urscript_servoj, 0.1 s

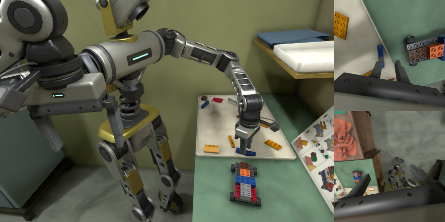R joints 118 83 -84 124 -67 115 -79, 289 -340 400, 0 0 -100, -81 -59 0, 110. L joints 61 37 -84 90 -113 78 45, 449 167 60, 0 0 -100, -17 -99 0, 32. Torso joints 480. Base. Camera 587 -455 609, -56 66 -51, 80 60 -10
servoj([2.0534, 1.4457, -1.4716, 2.1702, -1.1696, 2.0054, -1.3794]) # right
rq_move(0) # right
servoj([1.0691, 0.6412, -1.4727, 1.5702, -1.9800, 1.3691, 0.7793]) # left
rq_move(180) # left
set_torso([0.480])
set_base([0.000, 0.000, 0.0000])

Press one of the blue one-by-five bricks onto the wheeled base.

servoj([1.0375, 0.6852, -1.4556, 1.5905, -1.9948, 1.3576, 0.9236]) # left
